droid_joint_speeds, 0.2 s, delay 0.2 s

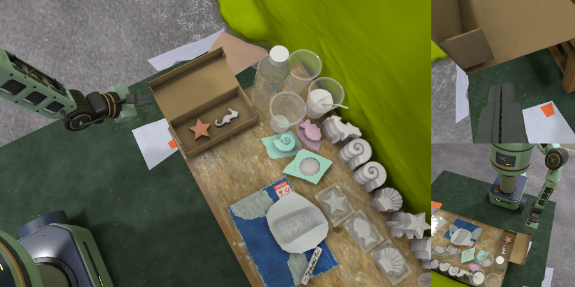R joints -62 110 -16 69 61 -40 -157, 500 327 28, 81 1 -59, -14 -97 -21, 0. Torso joints 27. Camera 463 -105 903, 14 25 -96, 88 -48 0

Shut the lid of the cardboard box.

[0.03, -0.15, -0.06, 0.18, -0.14, 0.04, 0.11, 0.99, 0.000]
